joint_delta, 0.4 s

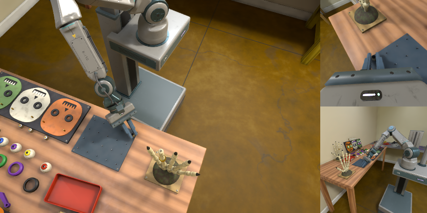R joints 128 57 53 122 -142 -1 -113, 240 -480 22, 65 -28 -71, -40 -92 0, 13. Torso joints 489. Base. Camera 474 -728 871, -20 43 -88, 88 48 3

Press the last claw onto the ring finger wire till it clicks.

R504423534518554497549487 B500500500
